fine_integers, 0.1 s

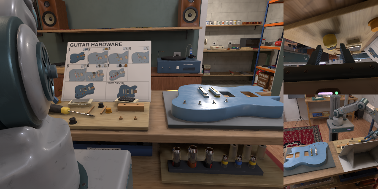R 477 240 912, -19 -73 -66, 97 -25 0, 46. Camera -96 -152 1134, 95 7 -31, 7 -100 -2
47704,23979,91182,19579,15220,-8832,4565

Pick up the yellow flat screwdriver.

47700,24035,90058,19597,15226,-8805,4565
